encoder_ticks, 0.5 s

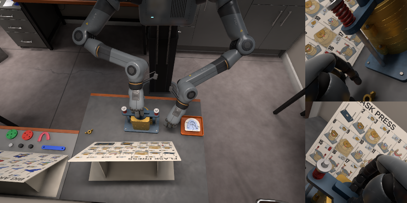R joints 28 51 -53 119 17 -75 70, 543 -134 162, 2 1 -100, 100 -4 2, 8, tips 17 33 123, 24 58 124, 6 57 124, -14 43 56. L joints 41 40 -74 96 24 -44 48, 555 24 47, 0 0 -100, -84 55 0, 21, tips 17 -20 124, 26 -72 125, 6 -44 75, -13 -40 66. Torso joints 805. Base. Camera 931 -74 926, -50 0 -86, 0 100 0
2364,2623,1448,3407,2238,1196,2846,8,17,33,123,24,58,124,6,57,124,-14,43,56,2512,2502,1209,3140,2322,1546,2594,21,17,-20,124,26,-72,125,6,-44,75,-13,-40,66,805,0,0,2048

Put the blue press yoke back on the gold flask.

2364,2623,1449,3410,2238,1192,2846,0,19,49,117,23,50,121,6,48,120,-13,43,56,2511,2503,1209,3141,2320,1545,2595,21,17,-20,124,26,-72,125,6,-44,76,-13,-40,66,805,0,0,2048
